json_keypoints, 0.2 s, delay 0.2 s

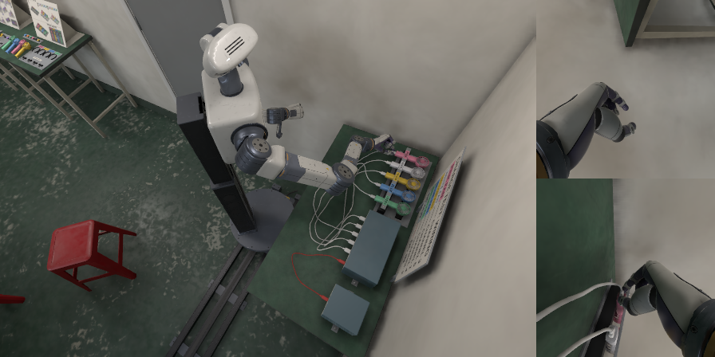R 718 -71 51, 67 -51 -53, 65 76 9, 0, tips 14 36 124, 16 57 126, 7 45 63, -11 43 56, -22 42 51. L 329 292 76, 18 74 -64, -97 23 0, 16, tips 16 -25 124, 15 -68 125, 7 -44 74, -10 -40 66, -22 -40 59. Base. Camera 92 -748 1214, 0 51 -86, 97 -20 -11
{"right": {"points": [636.7, -9.4, 114.7, 711.1, -78.6, 50.1, 724.0, -63.5, 51.9], "thumb": [14.5, 36.5, 123.6], "index": [16.2, 57.1, 125.5], "middle": [6.6, 44.7, 62.9], "ring": [-10.6, 43.0, 56.2], "little": [-22.1, 41.7, 51.3]}, "left": {"points": [308.1, 202.5, 153.1, 311.7, 295.9, 75.8, 346.5, 287.7, 75.7], "thumb": [15.5, -25.2, 123.9], "index": [15.4, -68.0, 125.1], "middle": [6.6, -43.7, 74.4], "ring": [-9.9, -40.2, 65.8], "little": [-21.5, -39.6, 59.3]}, "base": [0.0, 0.0, 0.000]}

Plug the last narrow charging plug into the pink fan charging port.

{"right": {"points": [637.4, -8.8, 114.1, 711.6, -78.2, 49.5, 724.9, -62.7, 51.4], "thumb": [14.5, 35.3, 123.7], "index": [16.0, 58.2, 125.5], "middle": [6.6, 44.5, 63.1], "ring": [-10.8, 43.3, 56.1], "little": [-21.7, 41.7, 51.3]}, "left": {"points": [309.7, 201.0, 152.9, 313.4, 294.4, 75.8, 347.6, 286.3, 75.6], "thumb": [15.3, -24.7, 123.9], "index": [15.2, -68.0, 125.1], "middle": [6.5, -43.0, 73.9], "ring": [-10.0, -40.8, 65.0], "little": [-21.3, -39.5, 59.0]}, "base": [-0.1, 0.0, 0.000]}
